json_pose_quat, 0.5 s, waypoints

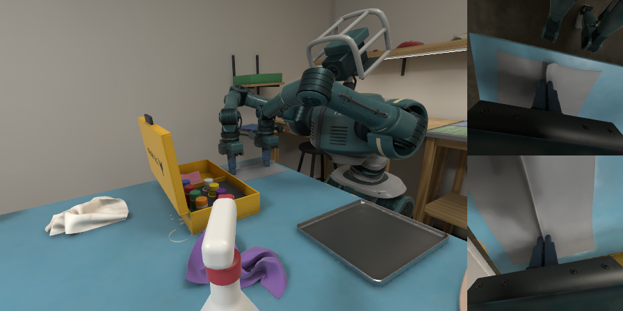R 452 -135 14, 0 0 -100, -4 100 0, 2. L 296 -142 14, 1 0 -100, -4 100 0, 2. Base. Camera 792 668 338, -38 -88 -29, -91 41 -6
{"right": {"position": [0.452, -0.135, 0.014], "rotation": [0.001, -0.018, 1.000, 0.001], "gripper": 0.002}, "left": {"position": [0.296, -0.142, 0.014], "rotation": [0.003, -0.018, 1.000, -0.002], "gripper": 0.002}, "base": [0.000, 0.000, 0.000]}

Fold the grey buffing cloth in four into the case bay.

{"right": {"position": [0.451, -0.136, 0.053], "rotation": [-0.001, -0.017, 1.000, 0.001], "gripper": 0.000}, "left": {"position": [0.296, -0.142, 0.053], "rotation": [0.000, -0.017, 1.000, -0.002], "gripper": 0.000}}
